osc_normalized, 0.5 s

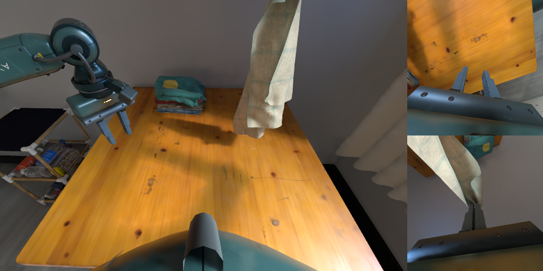R 493 -170 1234, 85 27 -46, -13 94 30, 2. L 419 211 919, 0 1 -100, -77 64 0, 34. Base. Head 0 44. Camera 111 0 1211, 72 0 -69, 0 -100 0

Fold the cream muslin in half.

[-0.210, 0.184, 0.546, 0.209, -0.217, 0.069, 0.95, 0.000, 0.000, 0.000, 0.000, 0.000, 0.000, 0.39, 0.000, 0.000, 0.000, 0.000, 0.000]
